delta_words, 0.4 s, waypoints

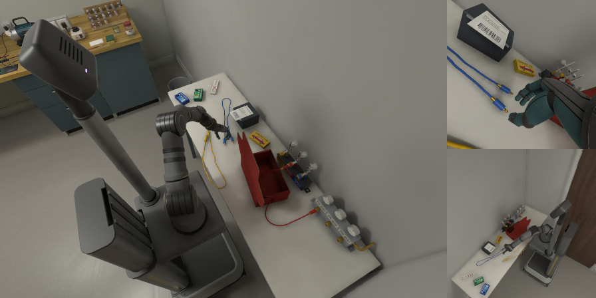R -59 979 768, -2 100 -4, 100 1 -4, 25, tips 12 21 104, 20 58 106, 6 58 105. Base. Camera 1042, -5 82 58, 100 6 0

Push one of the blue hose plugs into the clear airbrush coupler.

R left 15 down 22 away 4 tipaway 2 ccw 2 tipright 1 open 1t500500500i500501500m500500500
